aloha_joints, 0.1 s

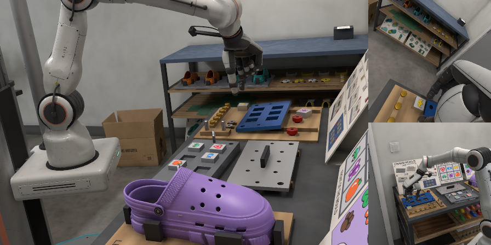R joints 3 15 94 19 71 -101, 629 100 897, -1 -1 -100, 46 89 -1, 24, tips 21 35 176, 22 98 178, 9 62 105, -14 57 93, -31 56 84. Torso joints 333. Base. Camera 482 -1199 1224, -3 95 -31, 99 0 -11
[0.050, 0.255, 1.645, 0.326, 1.243, -1.768, 0.18, 0.021, 0.035, 0.176, 0.022, 0.098, 0.178, 0.009, 0.062, 0.105, -0.014, 0.057, 0.093, -0.031, 0.056, 0.084, 0.333, 0.000, 0.000, 0.000]

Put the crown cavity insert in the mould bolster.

[0.018, 0.335, 1.581, 0.334, 1.284, -1.857, 0.18, 0.021, 0.035, 0.176, 0.021, 0.097, 0.178, 0.009, 0.062, 0.105, -0.014, 0.057, 0.093, -0.030, 0.056, 0.084, 0.333, 0.000, 0.000, 0.000]
